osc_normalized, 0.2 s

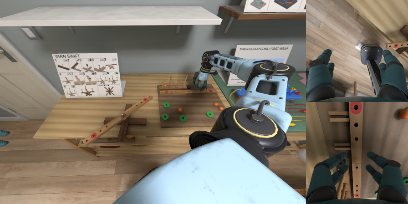R 371 -642 74, -1 1 -100, -83 56 1, 45, tips 19 -30 131, 19 31 131, -19 30 131, -19 -30 131. L 468 312 283, 0 0 -100, 0 -100 0, 112, tips 19 66 131, 19 -66 131, -19 -66 131, -19 66 131. Base. Head -37 51. Camera 115 -47 584, 51 -38 -78, -60 -80 0

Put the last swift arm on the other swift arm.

[-0.004, -0.002, -0.006, 0.000, 0.000, 0.000, 0.19, 0.000, 0.000, 0.000, 0.000, 0.000, 0.000, 0.000, 0.000, 0.000, 0.000, 0.000, 0.000, 0.000, 0.000, 0.000, 0.000, 0.000, 0.000, -1.00, 0.000, 0.000, 0.000, 0.000, 0.000, 0.000, 0.000, 0.000, 0.000, 0.000, 0.000, 0.000, 0.000, 0.000, 0.000, 0.000, 0.000]
